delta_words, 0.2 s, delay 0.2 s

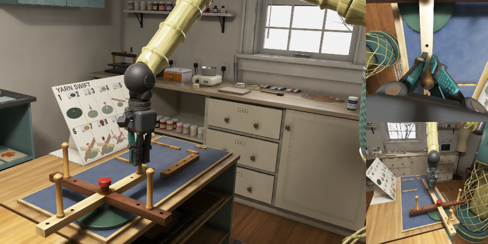R -110 398 969, 0 100 0, -66 0 75, 8. Base. Camera 525, 1 28 96, 100 -4 0

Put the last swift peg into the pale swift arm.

R away 1 tipaway 0 open 21 B500500500
